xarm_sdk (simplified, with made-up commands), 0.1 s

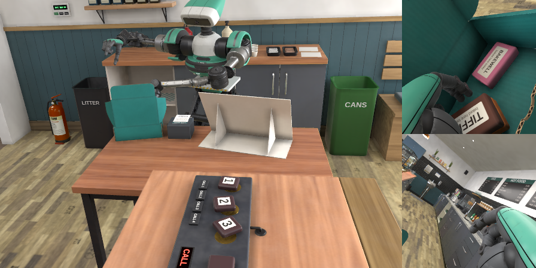R 532 -304 387, 68 12 -72, 71 12 70, 55, tips 15 -1 124, 15 94 125, 6 43 74, -10 40 66, -21 39 60. L 536 -120 37, 0 0 -100, -100 0 0, 80, tips 15 1 125, 24 -94 125, 7 -95 125, -10 -41 64, -22 -40 58. Base. Camera 1940 1002 814, -79 -45 -43, -47 88 -5
right.set_servo_cartesian([531.8, -303.6, 386.7, 135.9, -0.3, 100.0])
right.set_gripper_position(483)
right.move_thumb(14.7, -0.7, 124.3)
right.move_index(15.3, 94.2, 125.2)
right.move_middle(6.1, 43.5, 74.5)
right.move_ring(-9.7, 40.2, 66.1)
right.move_little(-21.3, 39.0, 59.7)
left.set_servo_cartesian([536.4, -119.9, 37.4, -180.0, -0.1, -90.1])
left.set_gripper_position(710)
left.move_thumb(15.1, 0.8, 124.7)
left.move_index(23.9, -94.2, 125.4)
left.move_middle(6.8, -94.6, 125.2)
left.move_ring(-9.9, -41.0, 63.9)
left.move_little(-21.9, -39.8, 57.7)
base.move(0.0, 0.0, 0.0)

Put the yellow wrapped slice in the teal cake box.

right.set_servo_cartesian([531.8, -303.4, 386.7, 135.9, -0.3, 100.0])
right.set_gripper_position(481)
right.move_thumb(14.8, -1.1, 124.0)
right.move_index(15.0, 93.5, 125.1)
right.move_middle(6.1, 43.3, 73.8)
right.move_ring(-10.5, 40.0, 65.8)
right.move_little(-20.9, 39.8, 59.4)
left.set_servo_cartesian([535.6, -120.1, 45.0, -180.0, -0.1, -90.1])
left.set_gripper_position(714)
left.move_thumb(15.3, 1.4, 124.6)
left.move_index(23.9, -93.8, 125.3)
left.move_middle(6.7, -94.8, 125.2)
left.move_ring(-9.9, -41.2, 64.6)
left.move_little(-21.6, -39.8, 58.0)
